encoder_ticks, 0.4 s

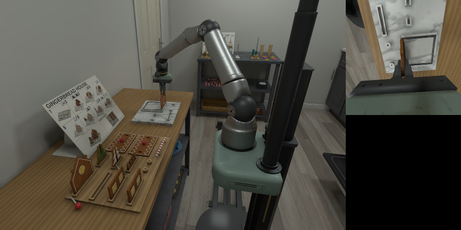R joints 54 38 21 87 -15 58 -121, 482 -372 125, 0 0 -100, 100 3 0, 6. Torso joints 520. Base. Camera 141 827 620, 20 -86 -47, -98 -22 -2
2662,2480,2282,3035,1882,2708,667,6,520,0,0,2048

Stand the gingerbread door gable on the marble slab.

2657,2499,2280,3026,1881,2705,669,0,520,0,0,2048
